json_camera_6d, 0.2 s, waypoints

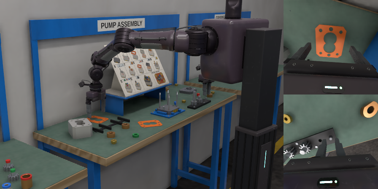R 402 -9 2141, -1 97 26, 79 -15 59, 24. L -238 95 1810, -1 97 25, 49 -21 85, 110. Base. Camera 1444, 1 -97 -26
{"right": {"position": [0.402, -0.009, 2.141], "rotation": [-0.608, -0.211, 0.765, 0.794, -0.149, 0.589], "gripper": 0.024}, "left": {"position": [-0.238, 0.095, 1.810], "rotation": [-0.872, -0.135, 0.471, 0.489, -0.213, 0.846], "gripper": 0.110}, "base": [0.000, 0.000, 0.000]}

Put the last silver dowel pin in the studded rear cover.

{"right": {"position": [0.402, 0.009, 2.145], "rotation": [-0.606, -0.213, 0.766, 0.795, -0.150, 0.587], "gripper": 0.023}, "left": {"position": [-0.238, 0.095, 1.811], "rotation": [-0.872, -0.134, 0.471, 0.489, -0.214, 0.845], "gripper": 0.110}, "base": [0.000, 0.000, 0.000]}
